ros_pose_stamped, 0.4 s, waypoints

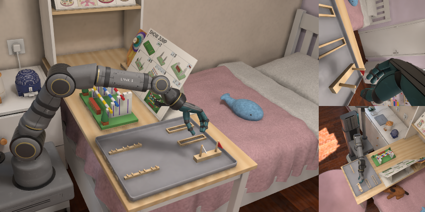R 582 -242 121, 3 -55 -83, 100 -6 8, 24, tips 13 21 104, 20 57 105, 5 58 105. Base. Camera -56 -994 796, 46 73 -52, 87 -49 7
pose: {position: {x: 0.5819, y: -0.2425, z: 0.1215}, orientation: {x: 0.704, y: 0.648, z: -0.184, w: 0.225}}
gripper: {position: 0.0237}
thumb: {thumb_x: 0.0127, thumb_y: 0.0213, thumb_z: 0.1044}
index: {index_x: 0.0197, index_y: 0.0572, index_z: 0.1051}
middle: {middle_x: 0.0051, middle_y: 0.0580, middle_z: 0.1049}
base: {forward: 0.0000, left: 0.0000, turn_left: 0.000}

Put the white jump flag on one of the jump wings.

pose: {position: {x: 0.5896, y: -0.2617, z: 0.1103}, orientation: {x: 0.706, y: 0.644, z: -0.214, w: 0.200}}
gripper: {position: 0.0239}
thumb: {thumb_x: 0.0123, thumb_y: 0.0211, thumb_z: 0.1045}
index: {index_x: 0.0197, index_y: 0.0573, index_z: 0.1050}
middle: {middle_x: 0.0051, middle_y: 0.0581, middle_z: 0.1048}
base: {forward: 0.0001, left: -0.0001, turn_left: 0.000}
